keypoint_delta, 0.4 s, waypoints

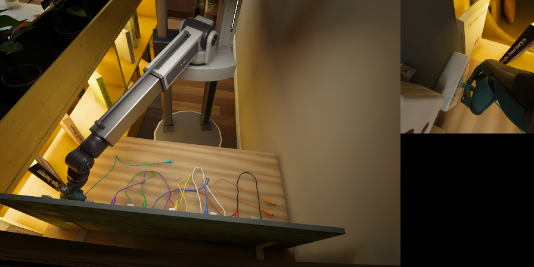R -394 847 212, 32 79 -51, -91 40 5, 0, tips 16 37 105, 19 57 103, 7 33 70, -8 28 63, -17 31 56. Base. Camera 899, 8 81 58, 100 -9 0

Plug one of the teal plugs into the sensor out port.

R501501501500501501500501501t506526479i506477480m500500500r499500499l501500501 B500500500
